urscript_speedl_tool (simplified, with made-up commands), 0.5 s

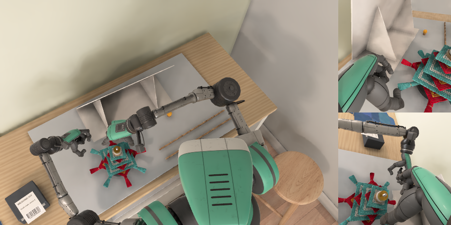R -96 1235 524, 0 100 1, -100 0 -2, 64, tips 15 -6 124, 15 102 125, 6 43 74, -10 41 66, -21 39 59. L -230 1364 561, 55 82 -15, -25 -1 -97, 22, tips 16 -21 107, 17 -73 108, 7 -44 74, -10 -40 66, -22 -40 59. Base. Camera 2261, 7 88 47, 100 -8 0

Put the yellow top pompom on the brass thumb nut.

right: speedl(in_tool([-0.159, -0.137, 0.084, 0.00, 0.01, -0.04]), a=5)
right: rq_move(172)
right: set_thumb([0.003, 0.034, -0.036])
right: set_index([0.002, -0.032, -0.027])
right: set_middle([0.000, 0.000, 0.000])
right: set_ring([0.000, 0.000, 0.000])
right: set_little([0.000, 0.000, 0.000])
left: speedl(in_tool([-0.008, 0.010, -0.022, 0.02, -0.17, -0.04]), a=5)
left: rq_move(197)
left: set_thumb([0.000, 0.000, 0.000])
left: set_index([0.000, 0.000, 0.000])
left: set_middle([0.000, 0.000, 0.000])
left: set_ring([0.000, 0.000, 0.000])
left: set_little([0.000, 0.000, 0.000])
set_base([0.000, 0.000, 0.000])
